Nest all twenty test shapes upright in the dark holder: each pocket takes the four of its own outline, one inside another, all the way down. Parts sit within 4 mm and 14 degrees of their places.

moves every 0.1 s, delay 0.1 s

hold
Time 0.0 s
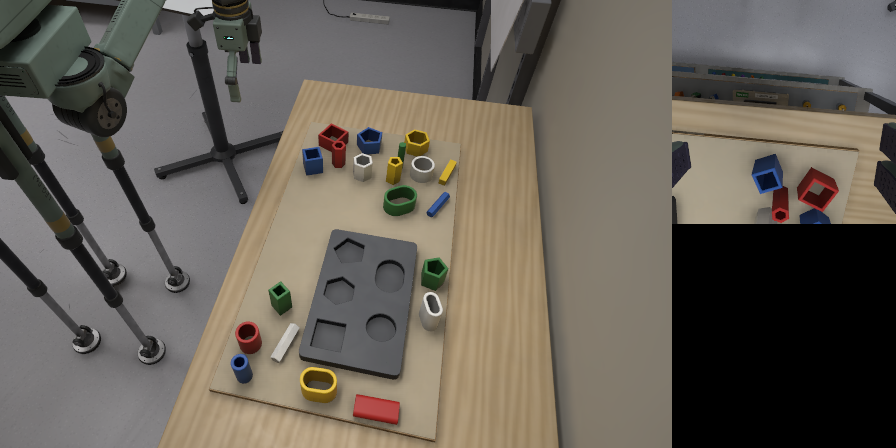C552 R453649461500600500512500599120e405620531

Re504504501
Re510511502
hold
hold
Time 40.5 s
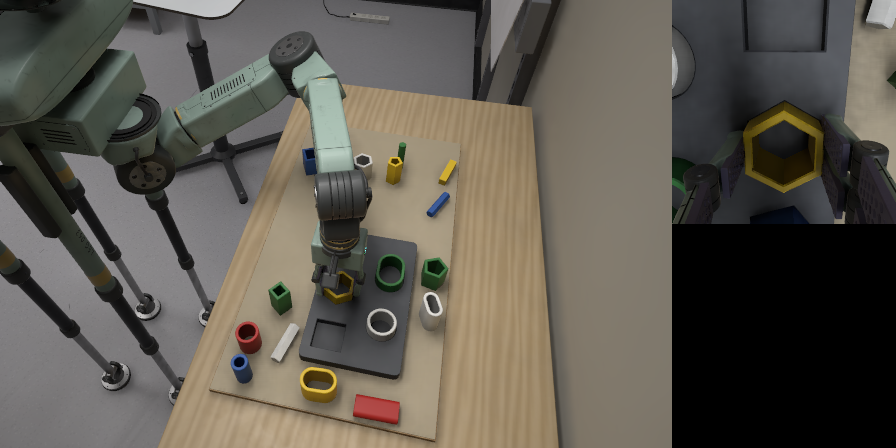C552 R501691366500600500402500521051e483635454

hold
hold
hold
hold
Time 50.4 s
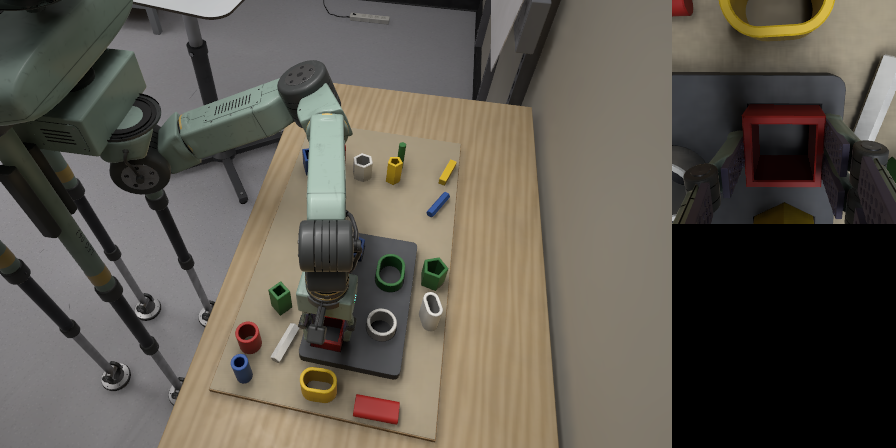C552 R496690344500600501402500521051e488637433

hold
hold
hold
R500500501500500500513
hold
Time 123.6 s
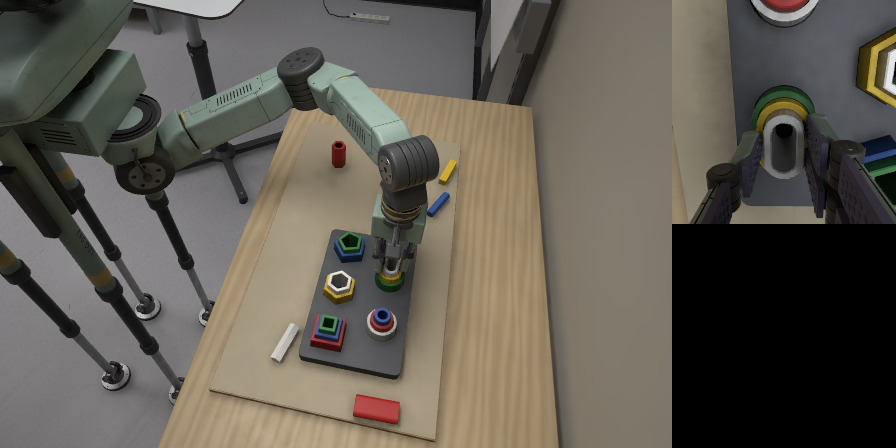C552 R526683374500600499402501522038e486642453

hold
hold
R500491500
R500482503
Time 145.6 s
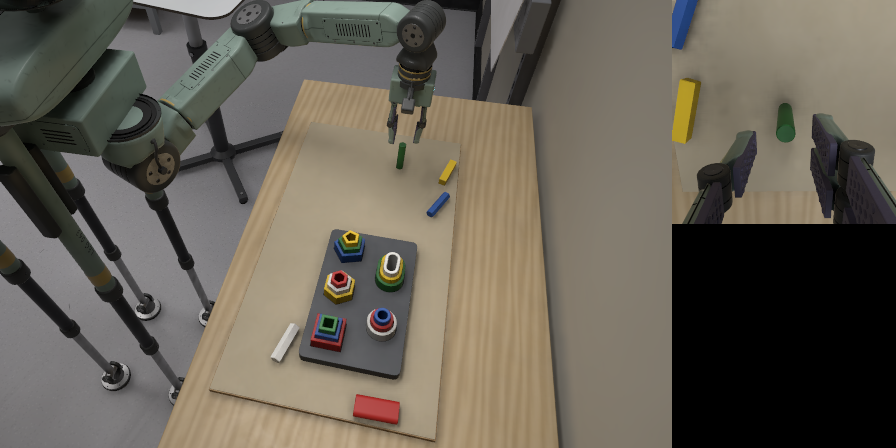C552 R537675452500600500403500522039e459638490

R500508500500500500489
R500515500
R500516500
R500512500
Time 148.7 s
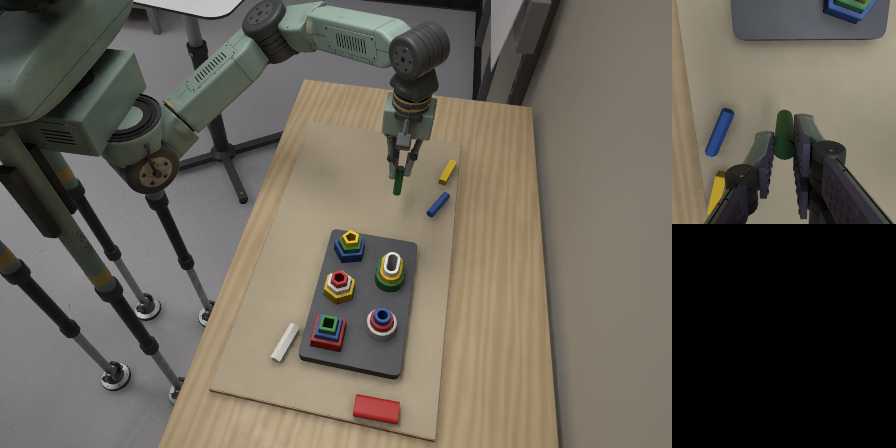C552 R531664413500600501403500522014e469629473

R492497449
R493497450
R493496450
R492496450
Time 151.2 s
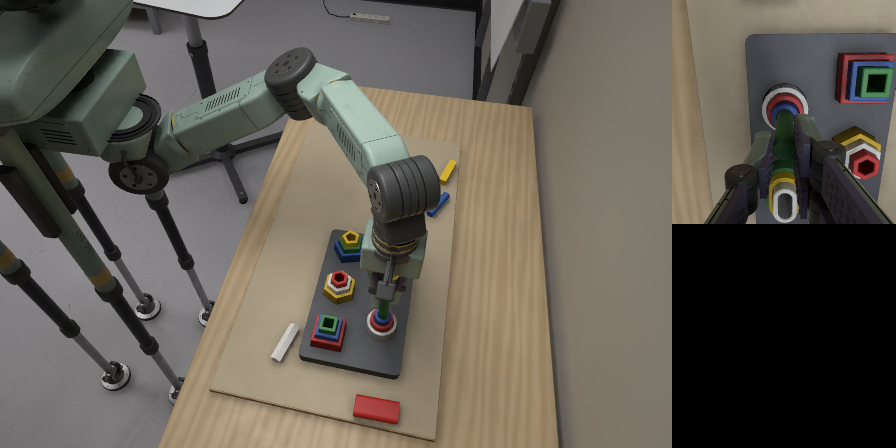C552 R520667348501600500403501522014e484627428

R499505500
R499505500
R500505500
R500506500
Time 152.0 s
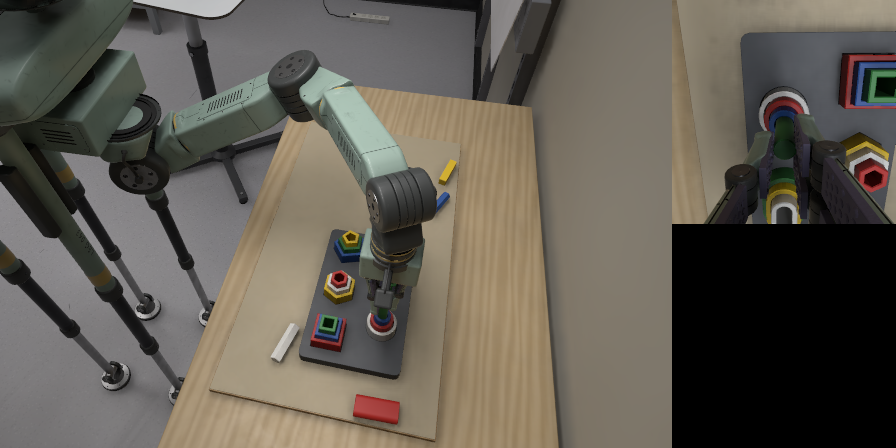C552 R519672348501600500403501522014e485629429

R501506500
R501506500
R500506500
R500505500
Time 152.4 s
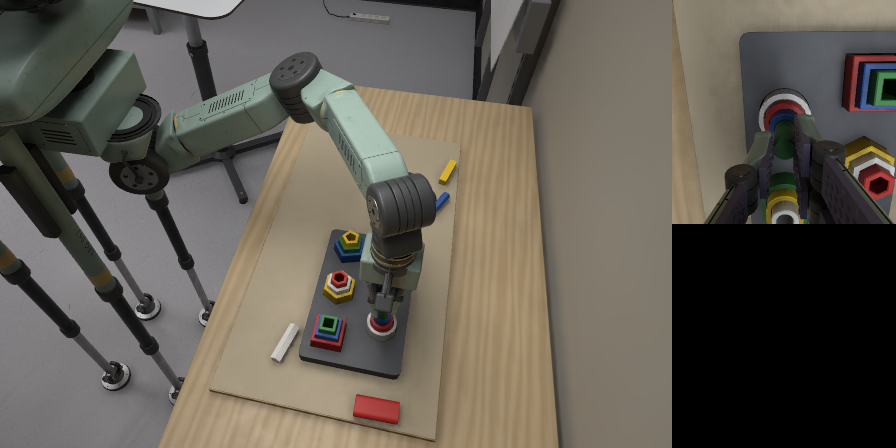C552 R520674348501600500403501522014e485630429

R500505500
R500506500
R500506500
R500505500
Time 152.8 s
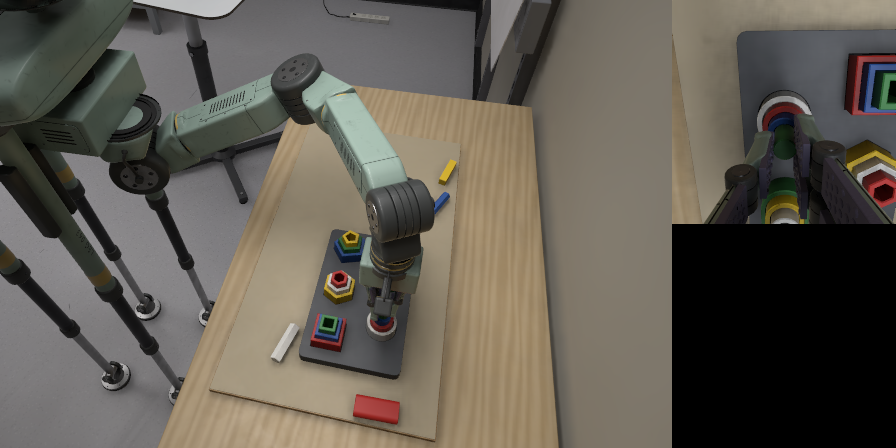C552 R520677348501600500403501522014e486631430

R500505500
R500506500
R500506500
R500504500
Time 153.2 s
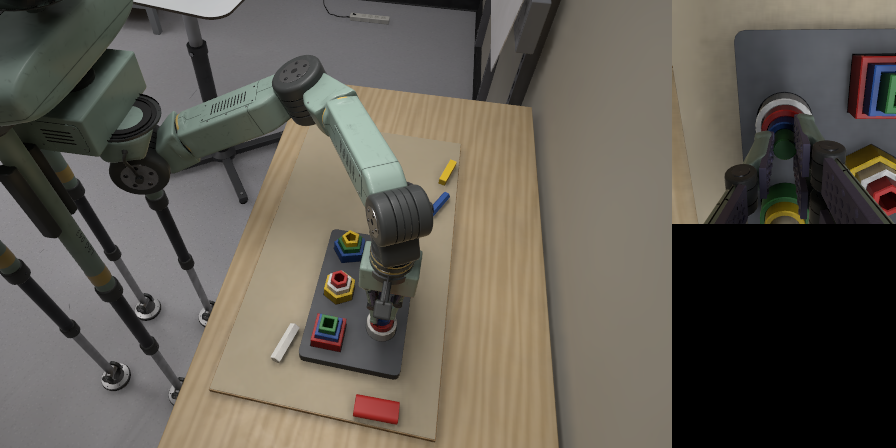C552 R520679347501600500403501522014e486632430

hold
hold
R500500500500500500513
hold
hold
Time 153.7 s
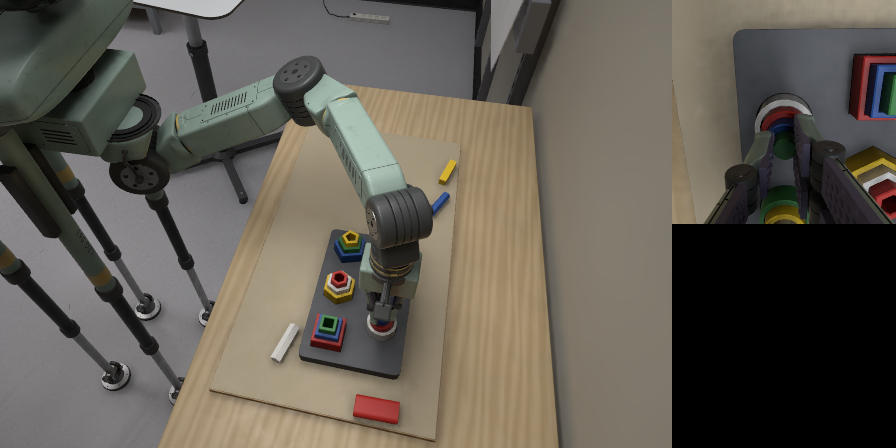C552 R520680348501600500403501522014e487633431

hold
hold
hold
R500492500500500500523
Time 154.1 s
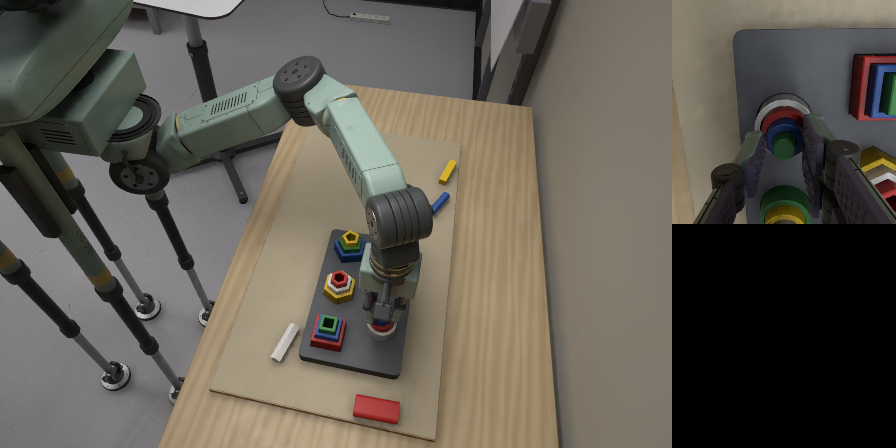C552 R520680348501600500403501522027e487633430

R500484498500499500500
R500484493500495500500
R501489487501490500500
R501496483503483500500
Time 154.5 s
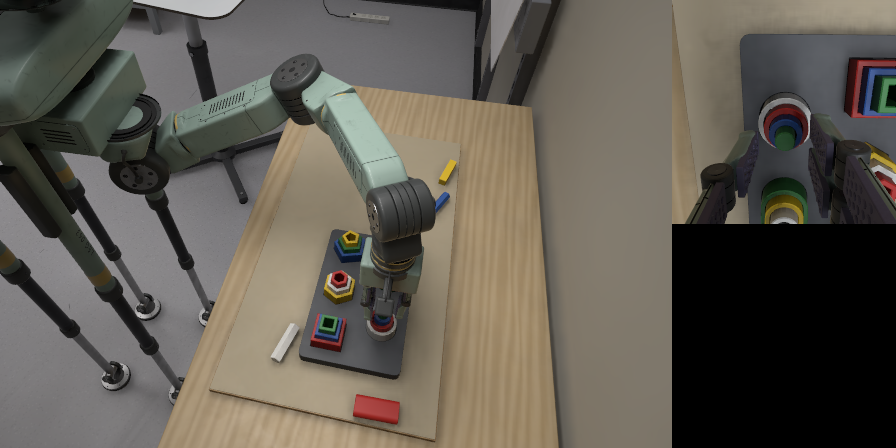C552 R520675346501600500402501519040e486631428

R501500482503478500500
R501504483503476500500
R501505484503476500500
R501505483503476501500
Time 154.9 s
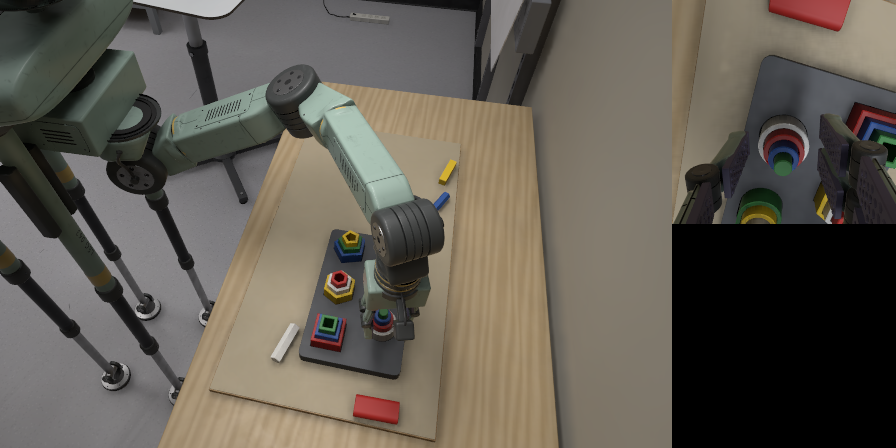C552 R520675339499600505401500488050e485629417

R501506482503475501500
R501507483503475501500
R501507484503476501500
R501507484502476501500
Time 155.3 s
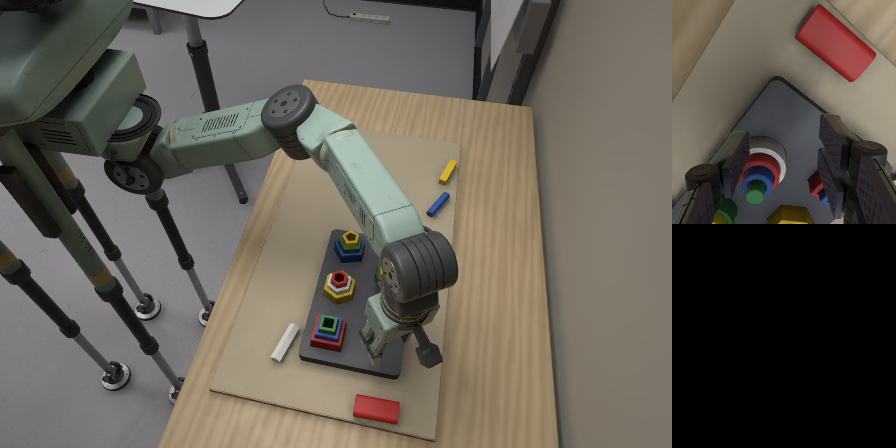C552 R521678330494599509414500449050e483632403

R501507483502475502500
R501507483502475502500
R500507483502476502500
R501507484502476502500
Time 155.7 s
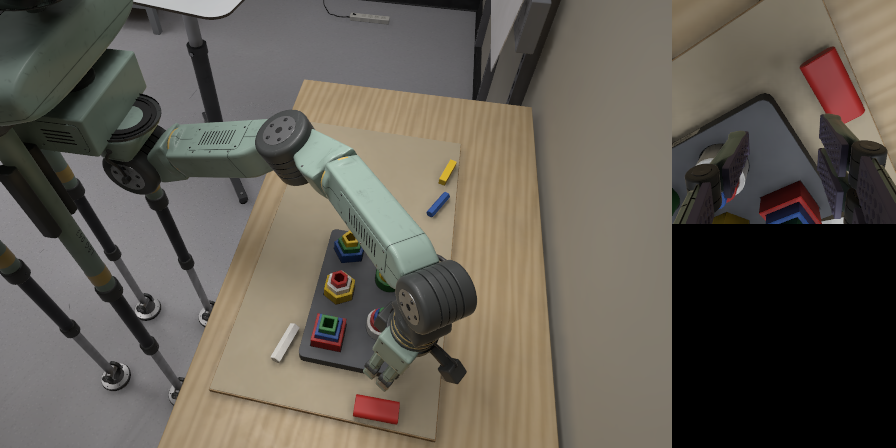C552 R521680324488599509436500423050e482635395

R501507484501476503500
R501509483501477503500
R501510483501480502500
R500511486500487501500
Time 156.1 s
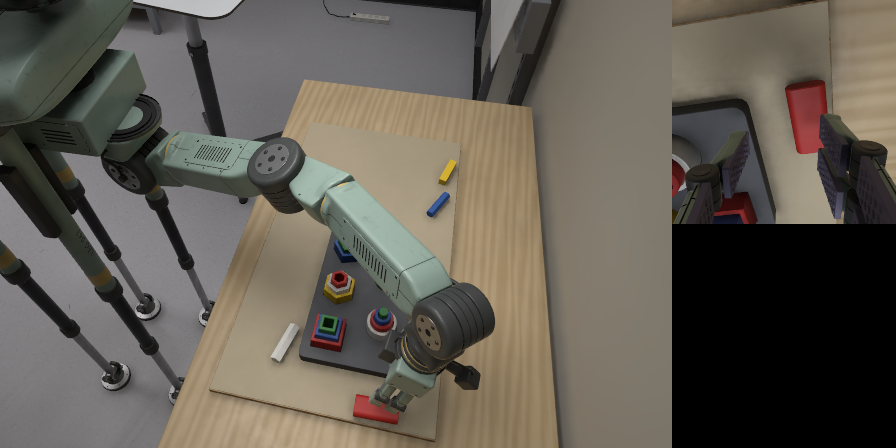C552 R521684317481598506468500405050e479640384

R500511489500492500500
R501507494
hold
hold
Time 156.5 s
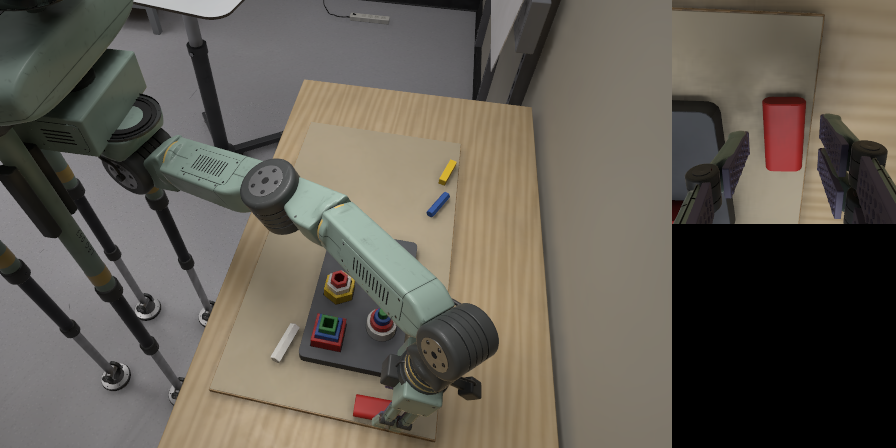C552 R521688312479598504482500402050e477644378

hold
R500505500
R500510500
R501513500
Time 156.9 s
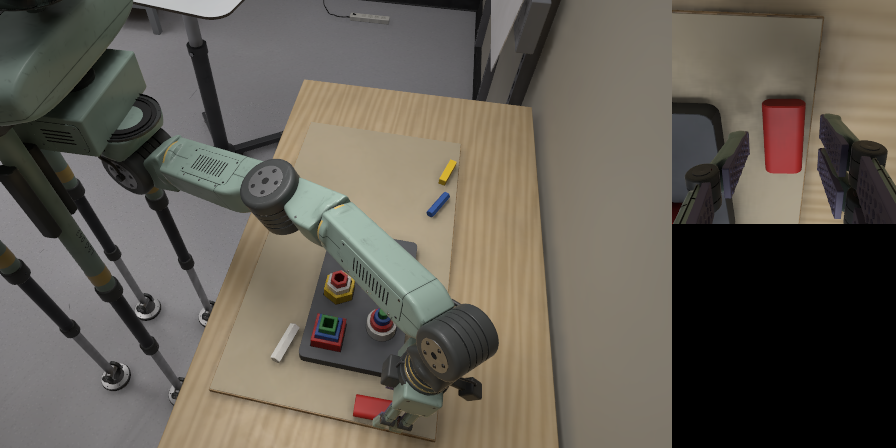C552 R521689312480598504481500402050e477644378

R501514500
R500512500
R500509500
hold
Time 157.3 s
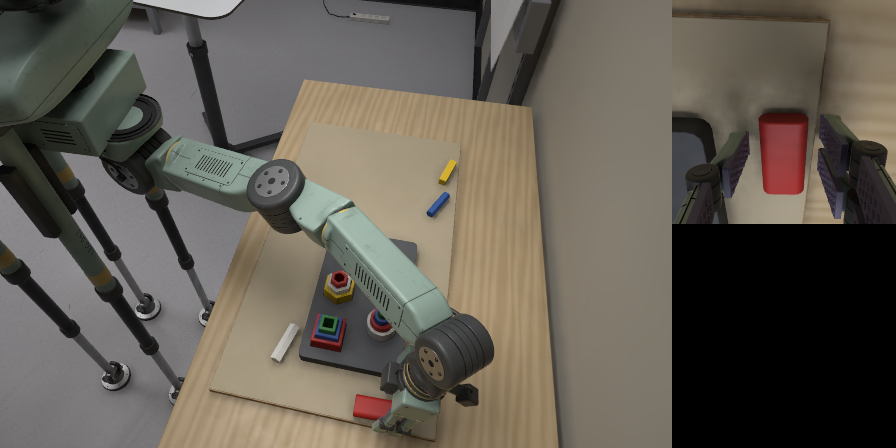C552 R521694312480598504481500402050e479646380

hold
hold
R500500500499500500478
hold
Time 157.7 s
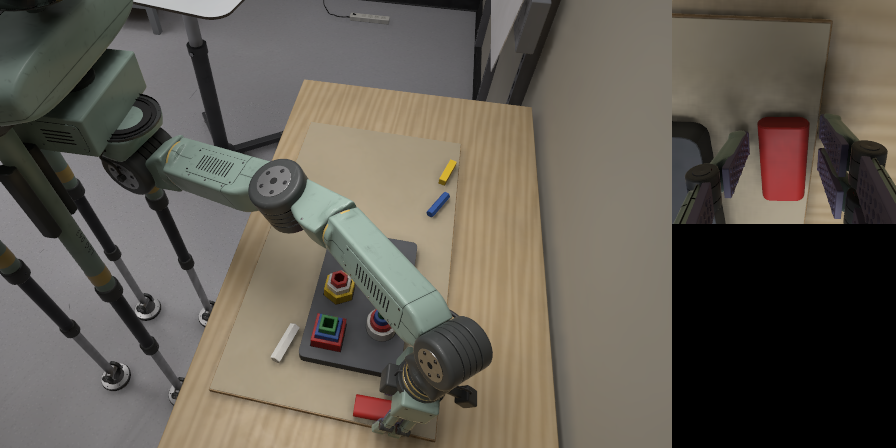C552 R521695312480598504481500402050e479647381

hold
R500500500
hold
hold
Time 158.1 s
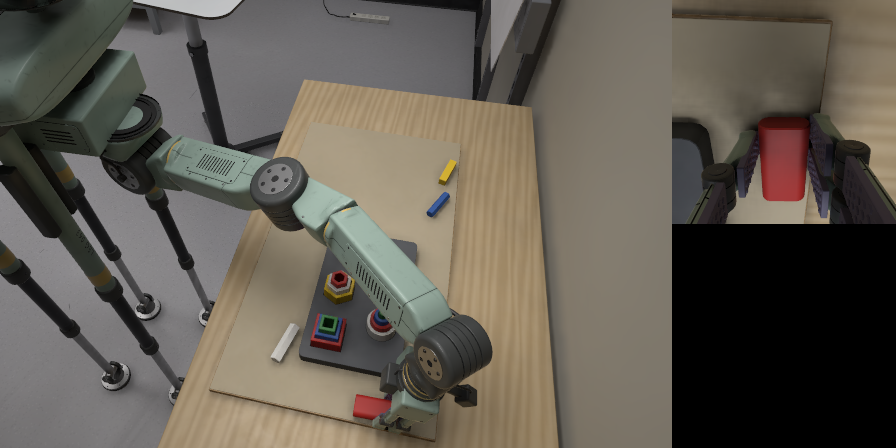C552 R521695312480598503481499402035e480646382

hold
hold
R500500500500500500490
hold
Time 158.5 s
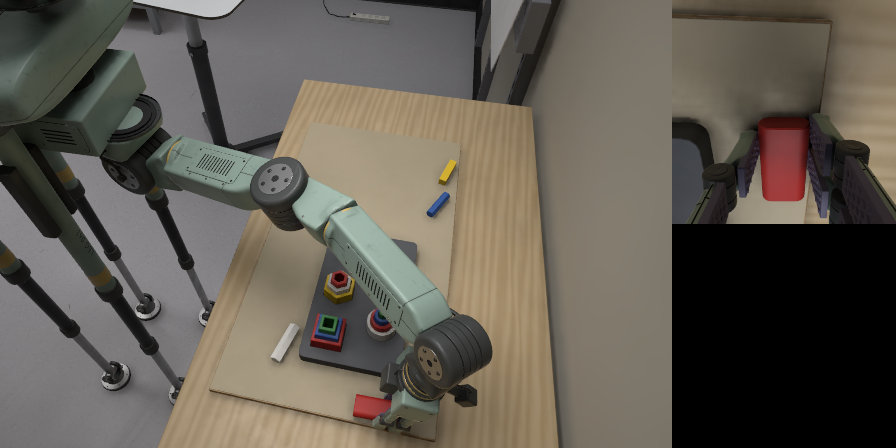C552 R521695312480598503481499402035e480646382

hold
hold
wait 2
Re498495498
hold
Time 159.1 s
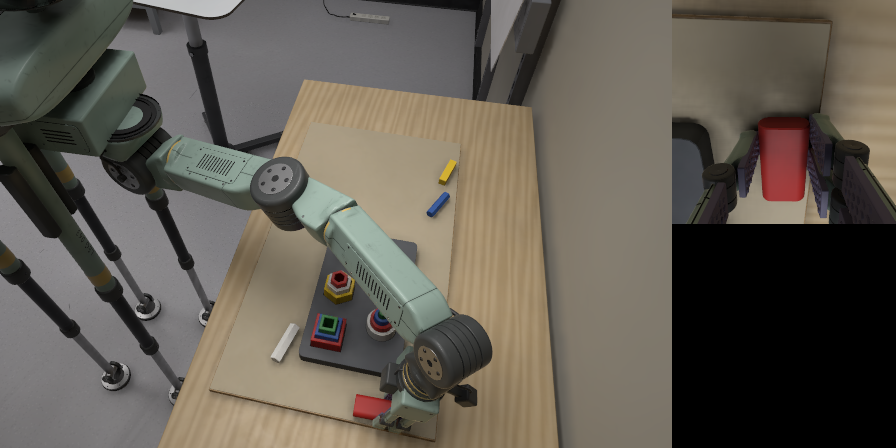C552 R521695312479598503481499402035e480646382

R500498500e497493498
R500490500e495492495
R500480500e493492492
R499469500e490492485
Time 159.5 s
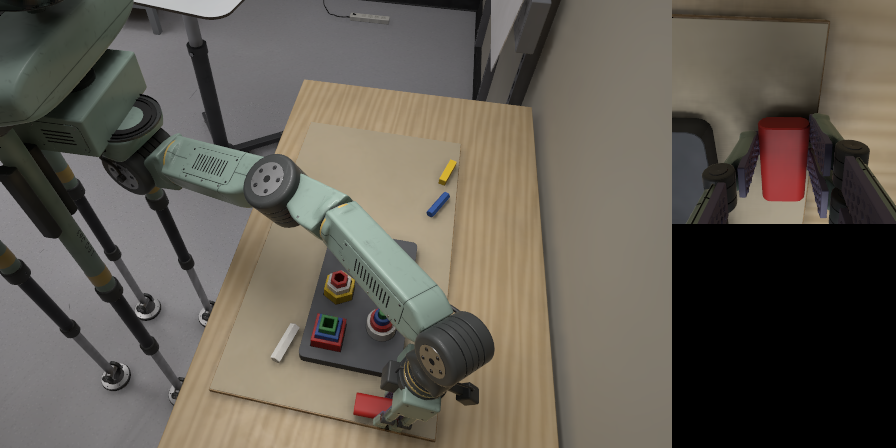C552 R521691312479598503481499402035e477643380

R500461501501500500500
R500469501
R499487501
R500495502e499499501
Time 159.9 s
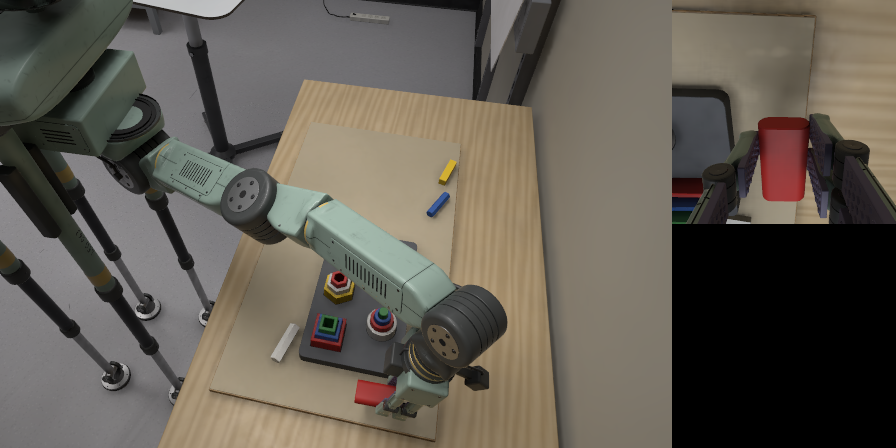C552 R521679312480598503481499402035e471642371

R500494503e501497505
R500493502e497497500
R500493501500500499500e495499496
R500493501e496499496
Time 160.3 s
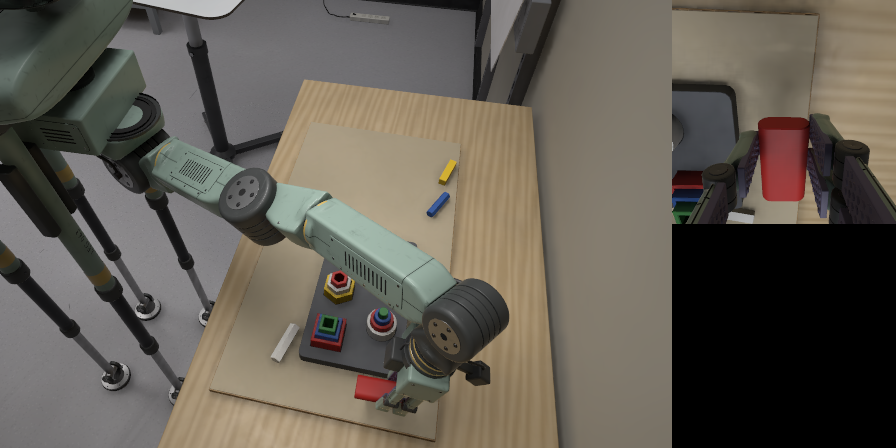C552 R521676313480598504481500402035e470641370

R499494502e496500496
R499493502e497499497
R499493501e498499499
R498493499500501499500e499495502
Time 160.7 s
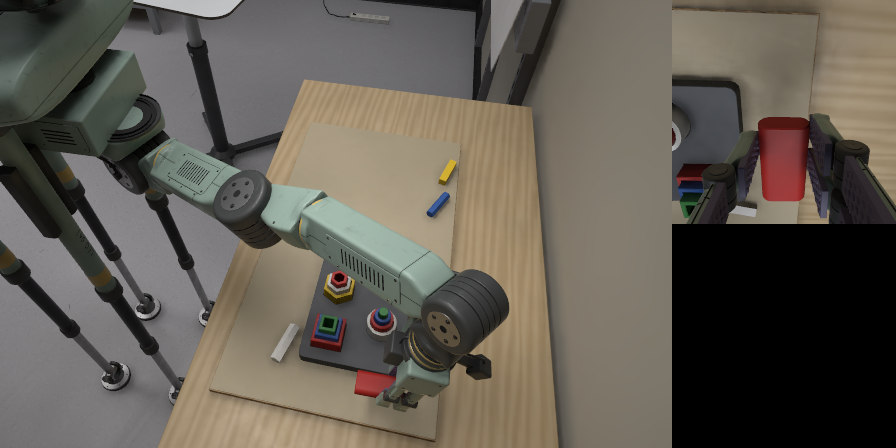C552 R521673314481598503481500402035e468640369

R498494500e500491505
R501494504500499500500e500487510
R506492512499497499500e504468526
R508491521498496497500e509454547
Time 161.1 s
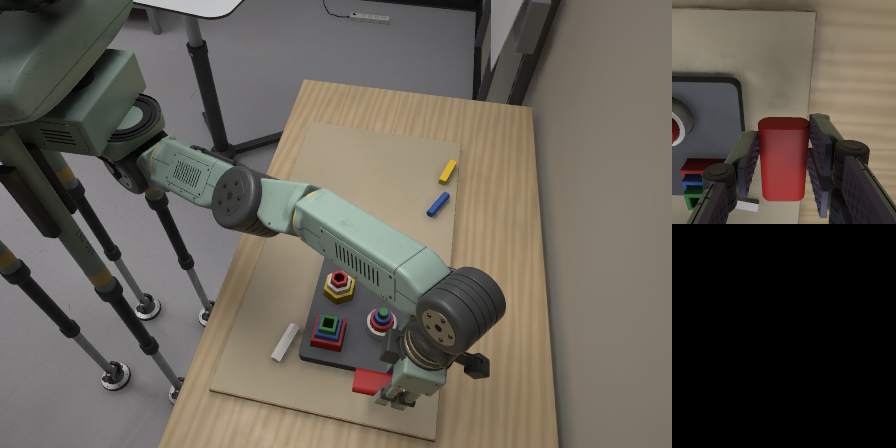C552 R521671314482598504480501402035e468638370

R506492526498496495500e514462556
R502491521498498494500e515478552
R503493524499498491500e516487555
R504496532499496487500e516490566
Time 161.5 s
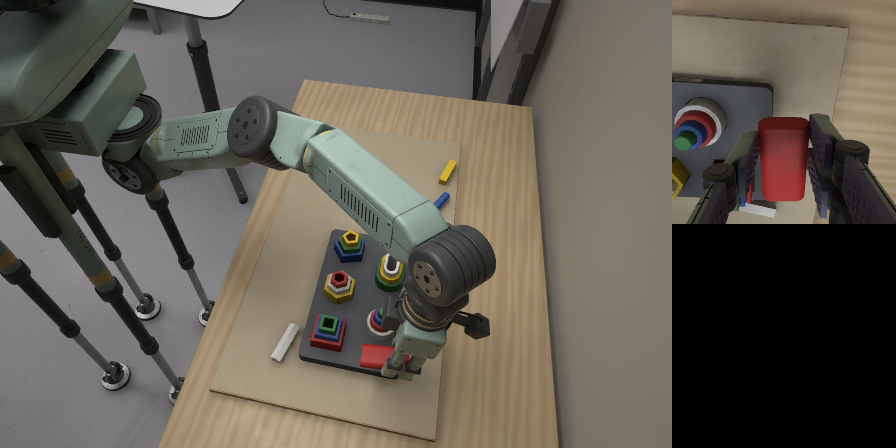C552 R523668324490600501485500401035e474623391

R505497538498495484500e512492568
R505498543498494482500e505494568
R506500548499493480500e499496568
R506501553500493479500e495498567
